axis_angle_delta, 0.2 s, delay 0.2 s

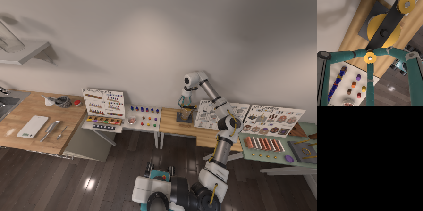R 649 -119 1102, 0 0 -100, -100 -4 0, 20, tips 0 -15 198, 13 6 198, -16 10 199. Base. Camera 77 5 1876, 56 9 -82, 16 -99 0

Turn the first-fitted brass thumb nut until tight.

position: 0.0 0.0 0.0; rotation: 0.02 0.02 -1.00 6.1; gripper: 0.5; thumb: -0.1 1.5 -0.5; index: -2.4 0.3 -0.7; middle: 2.5 -2.9 -1.5
base: 0.0 0.0 0.0
